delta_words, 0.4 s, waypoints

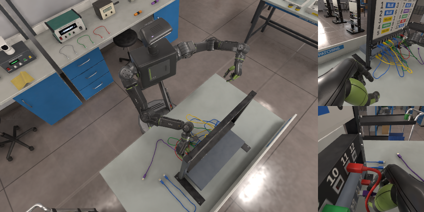R 116 1216 281, 37 78 -50, -83 4 -56, 2, tips 12 34 124, 16 57 126, 6 45 63, -10 43 56, -22 42 51. L 426 1038 805, -61 77 -18, -29 -1 96, 14, tips 15 -26 124, 15 -67 126, 7 -44 74, -10 -40 66, -21 -39 60. Base. Camera 1322, -5 87 49, 100 6 0

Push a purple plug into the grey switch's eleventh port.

R down 1 near 1 tipaway 0 close 2t506517494i503481492m500500500r500500500l501499501 L right 0 close 1t501499500i501501500m500500500r500500500l500500500 B500500500
